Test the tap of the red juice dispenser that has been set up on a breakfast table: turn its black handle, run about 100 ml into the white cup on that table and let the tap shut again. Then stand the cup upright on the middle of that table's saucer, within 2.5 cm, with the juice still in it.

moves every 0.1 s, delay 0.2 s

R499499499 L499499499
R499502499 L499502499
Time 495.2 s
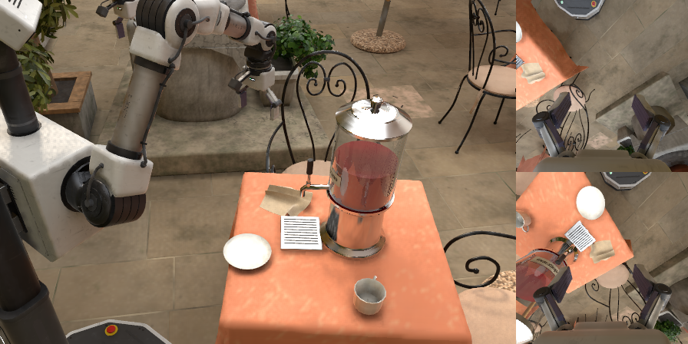C537 R498662529500600500420500560096e454576471 L399643604500600500420500561096e352573542

R499509499e502511503 L499509499e502511503
R499518499e502520503 L499518499e502520503
R499524499e502526503 L500524499e502526503
R500526499e503526503 L500526499e503525503
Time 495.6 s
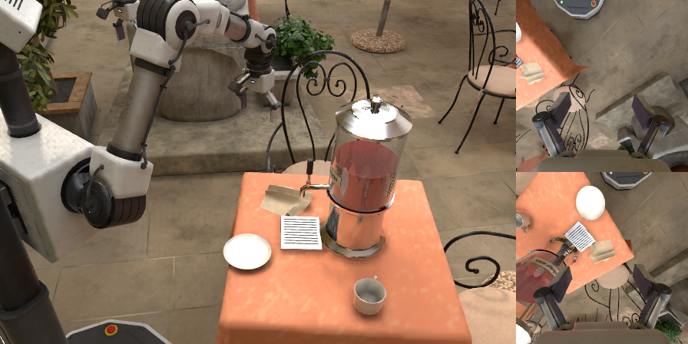C537 R498664529500600500420500560096e454577471 L399645604500600500420500561096e352574542

R500524499e502525503 L499524499e502524503
R499519499e501523502 L499519498e502523502
R499511499e500519501 L499511498e501520502
hold
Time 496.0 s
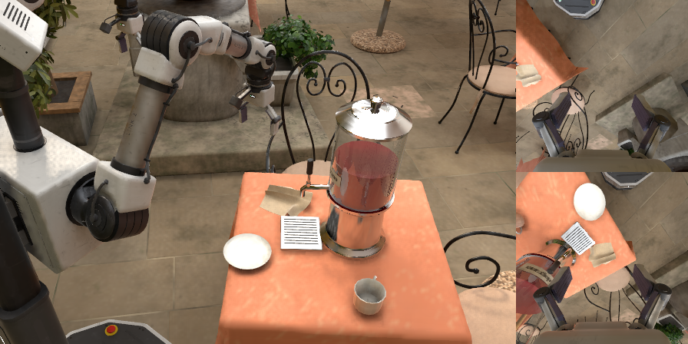C537 R498675529500600500420500560096e454587471 L399656604500600500420500561096e352584542

R499499499
hold
hold
hold
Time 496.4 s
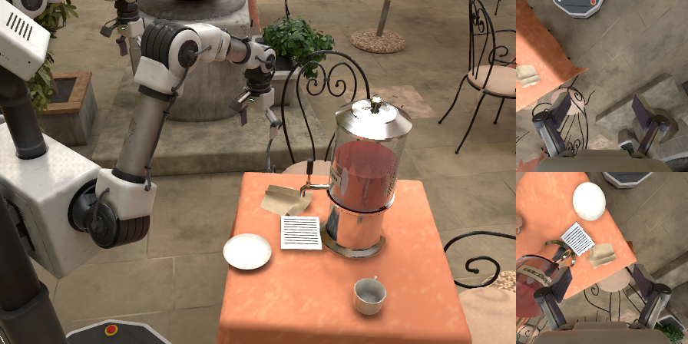C537 R498676529500600500420500560096e454591471 L399657604500600500420500561096e352588542

R503504494501502499500
R508509488501504497500
R516516479502508495500 L499499499
R523522472502511494500
R527527466503513493500
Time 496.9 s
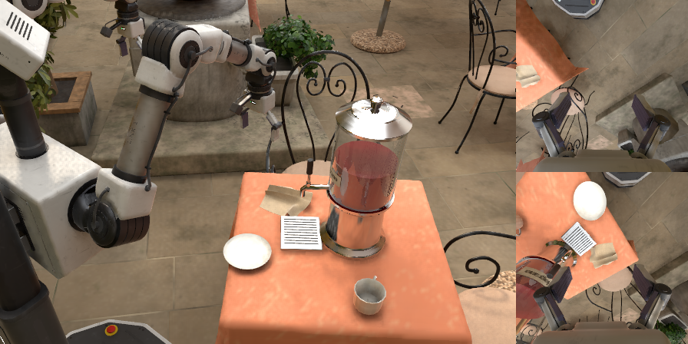C537 R500678527502600501422501562096e455591469 L399658604500600500420500561096e352588542

R529529463503514492500
R529529463503515491500
R529529463502515491500
R529529463502515491500
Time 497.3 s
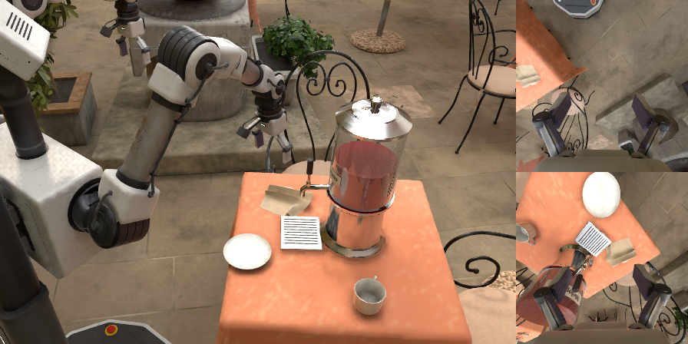C537 R510689515511599504434504575096e465591459 L399658604500600500420500561096e352588542

R529530463502515490500
R529530463503515490500
R529530463503514490500
R529529462502515491500
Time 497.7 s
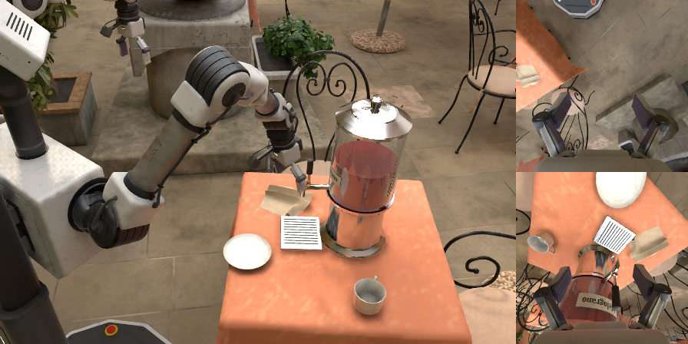C537 R521699502521598504449507586096e480597445 L399658604500600500420500561096e352588542

R530529462502515491500
R530529463502515490500
R530530463502515490500
R529529462502516490500
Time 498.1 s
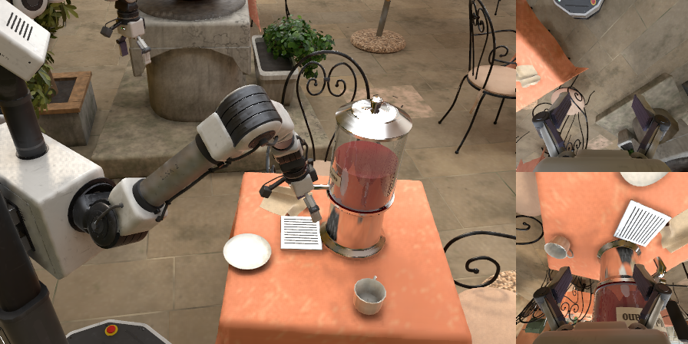C537 R533712487532595504468507594096e494609429 L399657604500600500420500561096e352588542

R529529462502516490500
R529529462502515490500
R529529462502515491500
R528527464502514491500
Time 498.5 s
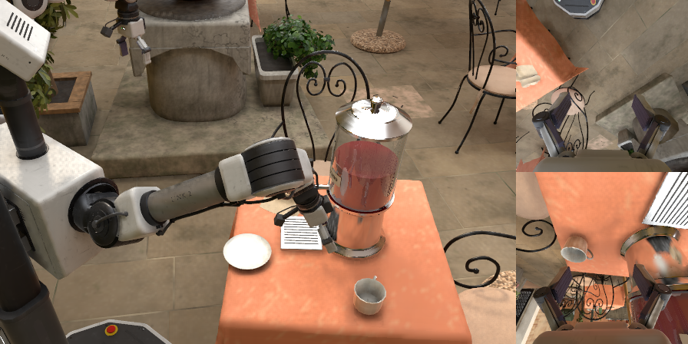C537 R545724473544590500489506599096e504625415 L399657604500600500420500561096e352588542

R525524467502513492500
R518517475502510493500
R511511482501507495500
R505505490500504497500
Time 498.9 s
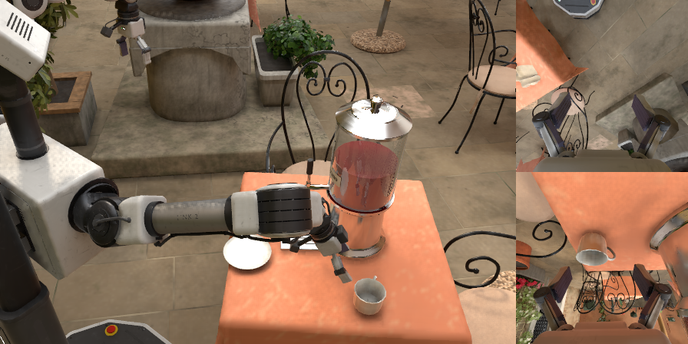C537 R558737457553584493511501599096e509640404 L399657604500600500420500561096e352588542

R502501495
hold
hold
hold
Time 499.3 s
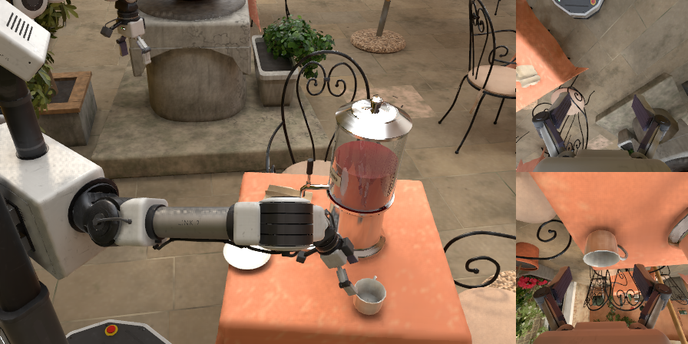C537 R562741452556582490518500598096e509644402 L399657604500600500420500561096e352588542

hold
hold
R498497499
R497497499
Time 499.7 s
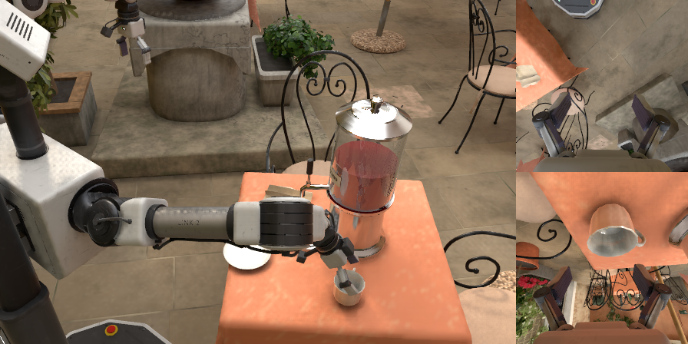C537 R562741452556582490518500598096e509644402 L399658604500600500420500561096e352588542

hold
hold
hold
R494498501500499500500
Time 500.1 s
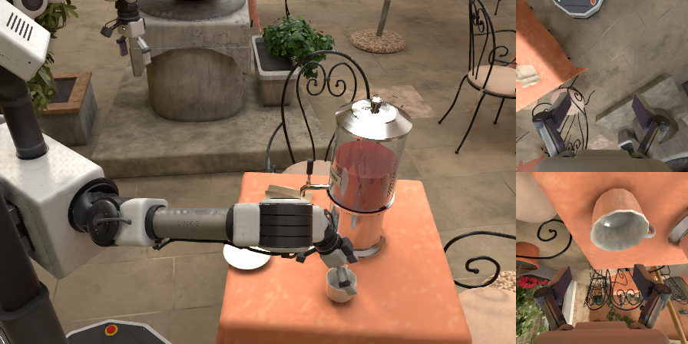C537 R562741452556582490518500598096e509645402 L399657604500600500420500561096e352588542

R487498504500498500500
R477497509500496500500
R470497512500494500500
R466497514500493500500
R467498513500493500500
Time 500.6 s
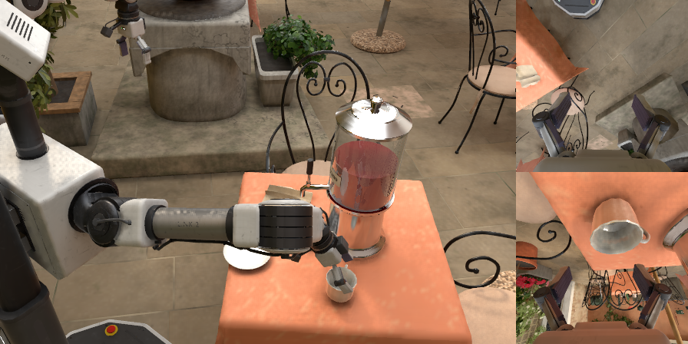C537 R559740453557582491516500599096e509644401 L399657604500600500420500561096e352588542

R474498510500494500500
R483498507
R491499503
R495499501500499500500
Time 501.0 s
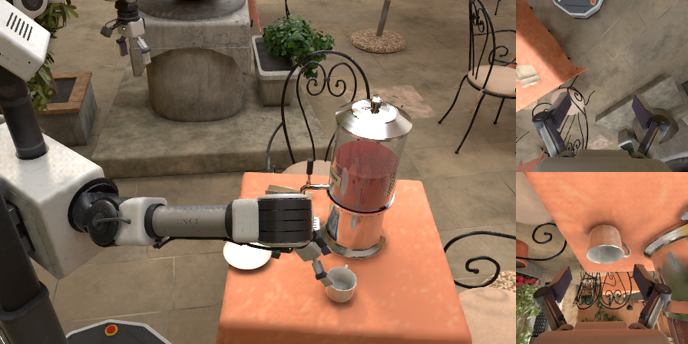C537 R546740459557582496506500600096e509642403 L399657604500600500420500561096e352588542

hold
hold
hold
hold
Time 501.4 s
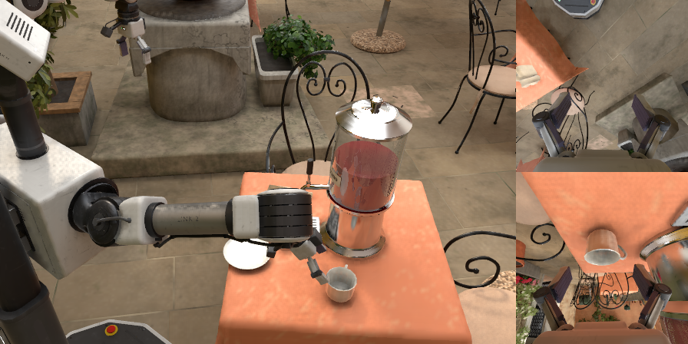C537 R543740461558582498504500600096e509641404 L399658604500600500420500561096e352588542

R502504499500499498500
R506511499500498494500
R512519499500497491500
R516524499500496490500
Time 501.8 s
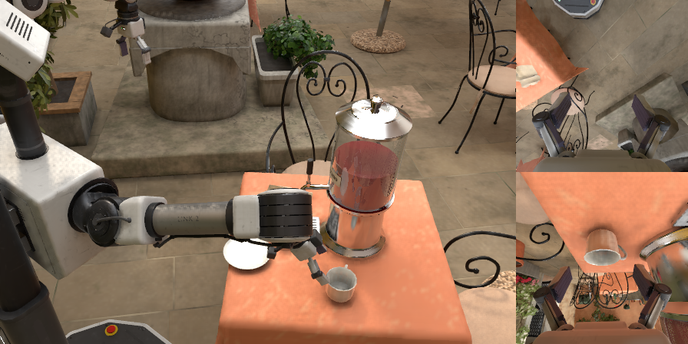C537 R543740460558581498504500600096e509642405 L399657604500600500420500561096e352588542

R518527500500496491500
R518526500500497494500
R516522500500498496500
R513517500
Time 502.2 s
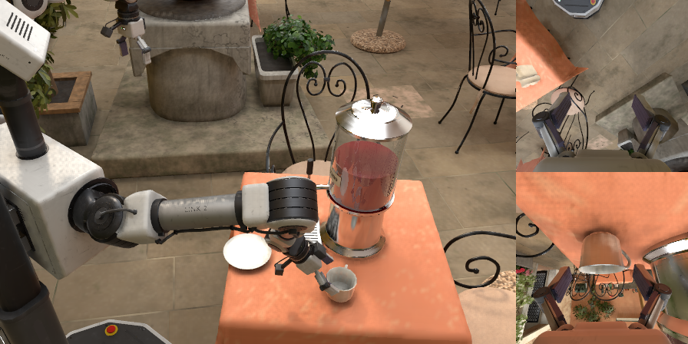C537 R551752460569573501498500600096e513645416 L399658604500600500420500561096e352588542

R508511500
R504506500
hold
R500499499
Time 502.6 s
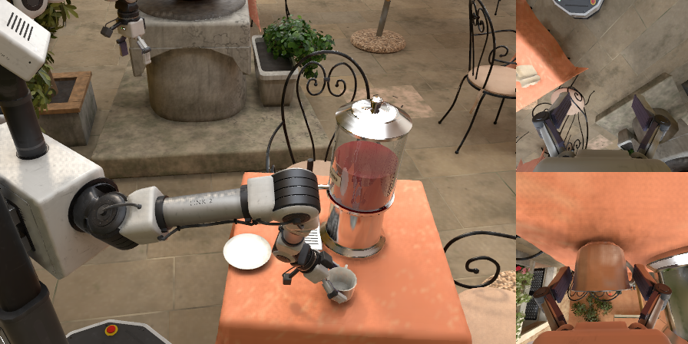C537 R556759461570571502497500600096e515648426 L399658604500600500420500561096e352588542

hold
R499499500500500499469
hold
hold
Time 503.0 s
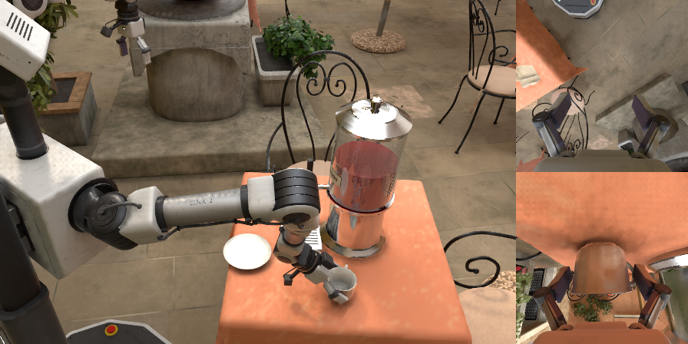C537 R556759460570571502497500600096e515649426 L399657604500600500420500561096e352588542

hold
hold
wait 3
R499491499
R499484499
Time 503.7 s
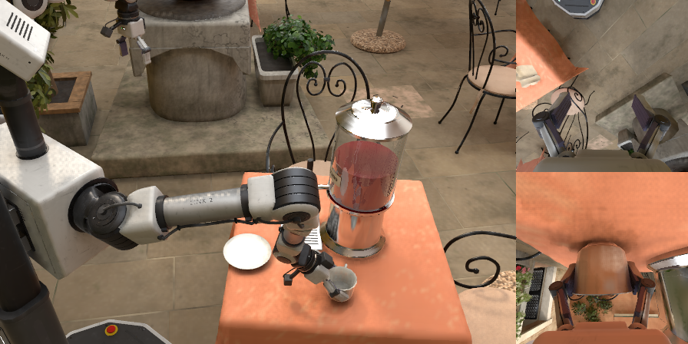C537 R556759461571571502497500600074e515649427 L399658604500600500420500561096e352588542

R499479500
R498480500
R498487500
hold
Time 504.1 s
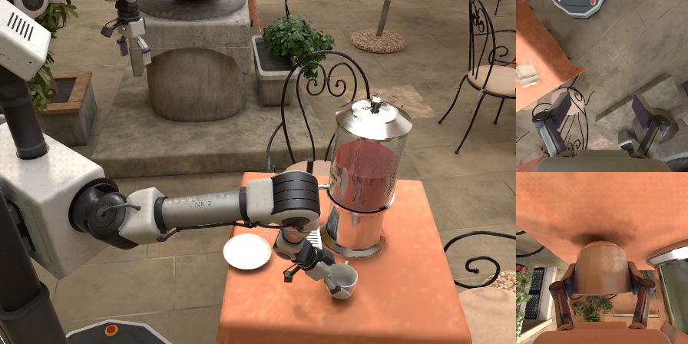C537 R556754461571571502497500600074e514647421 L400657604500600500420500561096e352588542

hold
hold
R499497499
hold
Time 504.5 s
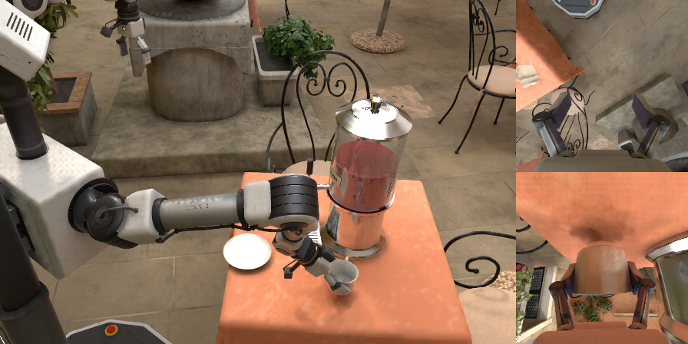C537 R556752461571571502497500600074e513646419 L399657604500600500420500561096e352588542

hold
R498498501500502500500
R497498503500506500500
R496498505500511500500
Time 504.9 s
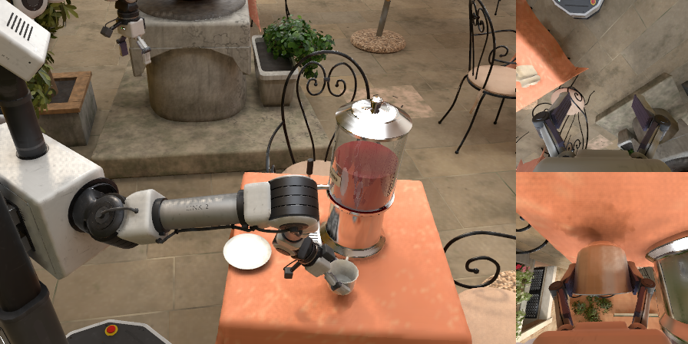C537 R556751460571571502497500600074e513646418 L399657604500600500420500561096e352588542

R495498507500515500500
R492498512500518500500
R489498519500519500500
R483498528500519500500
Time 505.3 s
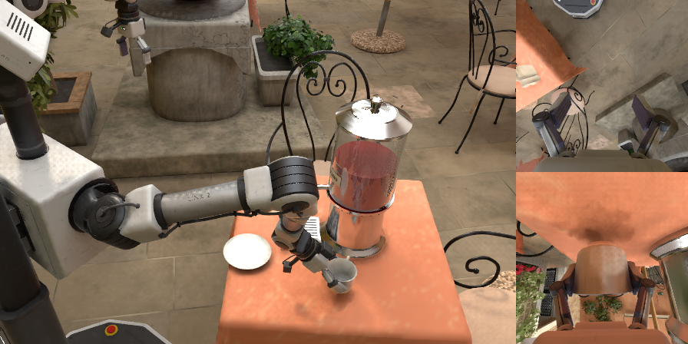C537 R556752462570571493510500599074e513642431 L399658604500600500420500561096e352588542

R477498536500518500500
R471498542500516500500
R467498544500514500500
R466498545500512500500
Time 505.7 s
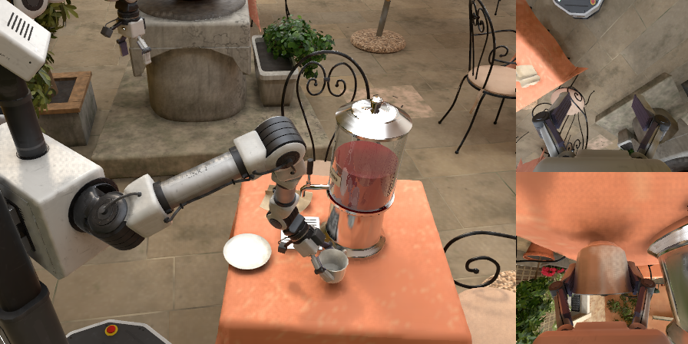C537 R550752473566571475536500593074e506638462 L400658604500600500420500561096e352588542

R467499545500510501500
R472499547501508501500
R478499548501507500500
R488500547501505500500
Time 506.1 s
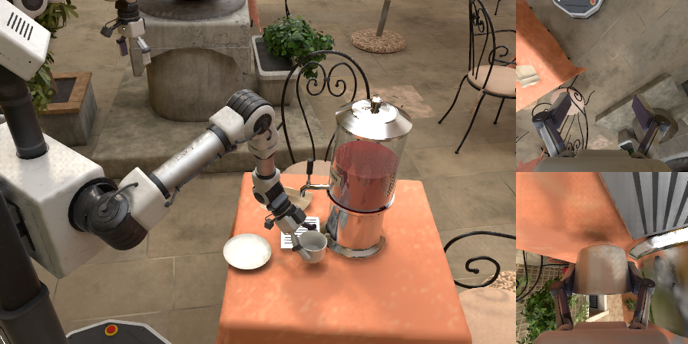C537 R537751491561570463552500585074e490639489 L399658604500600500420500561096e352588542

R496501544500504501500
R503503536500503501500
R507505527
R507506516
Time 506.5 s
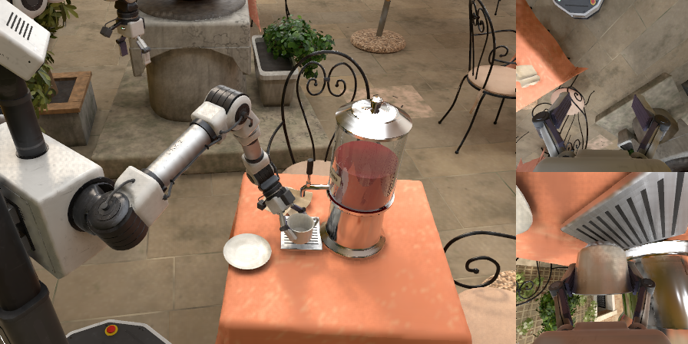C537 R531752510557570458559500580074e478644503 L399658604500600500420500561096e352588542

R504505508
R501504502
R500502500
R500501499
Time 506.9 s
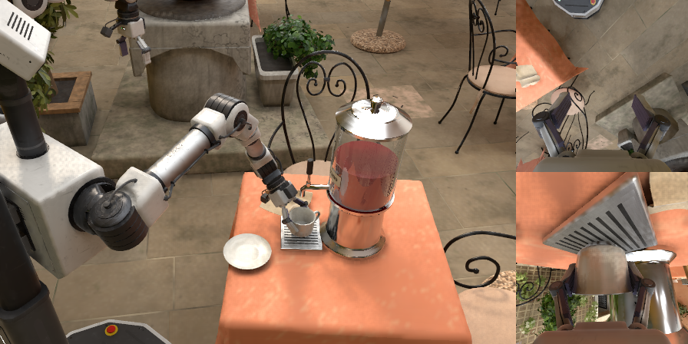C537 R533755518556571457561501580074e477651506 L399658604500600500420500561096e352588542

hold
hold
R500499499500500500522
hold
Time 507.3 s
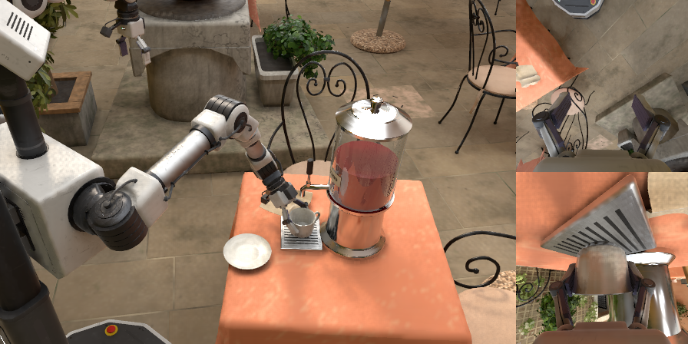C537 R533756518556571457560500580074e477652506 L399658604500600500420500561096e352588542

hold
hold
hold
hold
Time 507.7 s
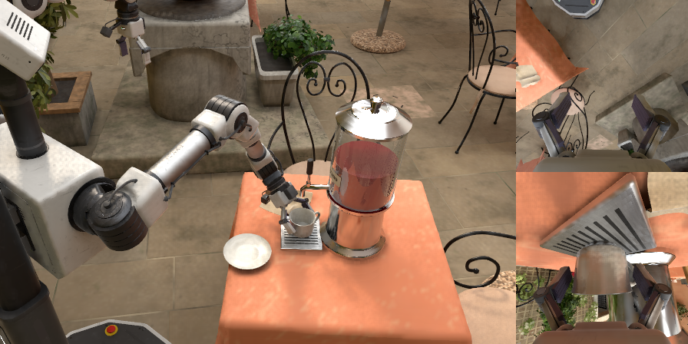C537 R534756518556571457560500580096e477652506 L399658604500600500420500561096e352588542

hold
hold
R499500499
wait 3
R496496502501500501500
R491492506502500502500
R483486511503500503500
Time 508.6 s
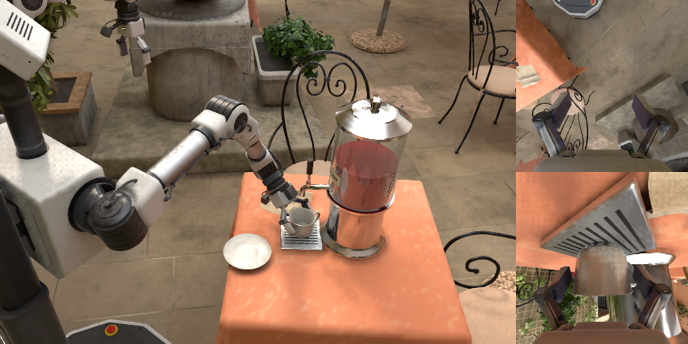C537 R534756518556571457560500580096e477652506 L399658604500600500420500561096e352588542

R478480515504499505497
R476474515505497507500
R478469512505495509494
R482463506505491511500
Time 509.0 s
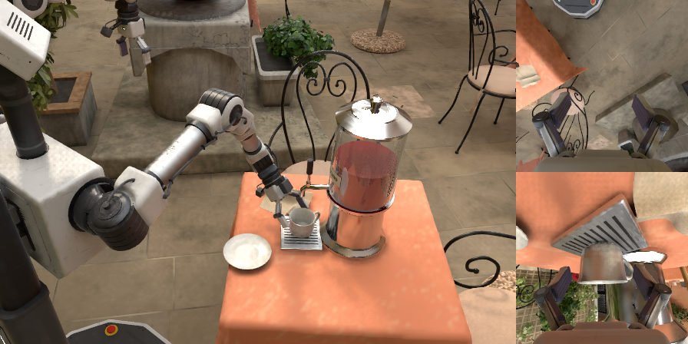C537 R528752522554574460560500580094e473646507 L399658604500600500420500561096e352588542

R485459502504488513495
R488456499504486514500
R490456497505486514490
R494456495505486514500
